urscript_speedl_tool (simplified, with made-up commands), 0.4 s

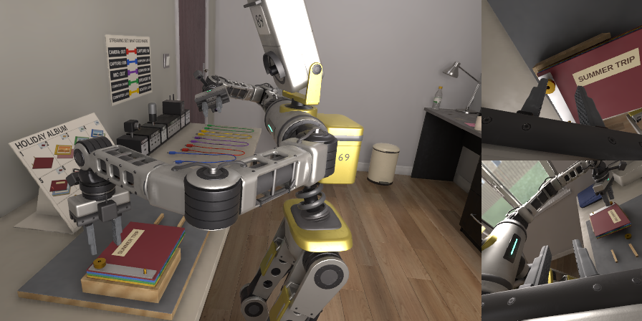R -82 209 1038, 8 25 -96, -93 36 2, 35. L -280 427 615, 0 100 0, 71 0 70, 44. Base. Camera 545, 1 34 94, 100 -4 0

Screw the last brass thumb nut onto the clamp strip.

right: speedl(in_tool([0.000, 0.000, 0.000, 0.00, 0.00, 0.00]), a=5)
right: rq_move(175)
left: speedl(in_tool([0.046, 0.068, 0.000, 0.00, 0.00, -0.70]), a=5)
left: rq_move(153)
set_base([0.000, 0.000, 0.000])
